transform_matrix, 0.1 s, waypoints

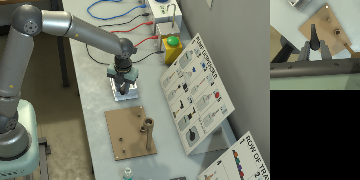R 498 104 184, 0 -1 -100, 83 -56 0, 24. Base. Camera 261 -1044 1529, 16 64 -75, 98 -21 3
matrix: 0.556 0.831 -0.002 0.498 0.831 -0.556 -0.006 0.104 -0.006 0.001 -1.000 0.184; gripper: 0.024
base: 0.000 0.000 0.000

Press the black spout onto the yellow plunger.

matrix: 0.307 0.952 0.000 0.512 0.952 -0.307 0.001 0.181 0.001 0.000 -1.000 0.225; gripper: 0.014
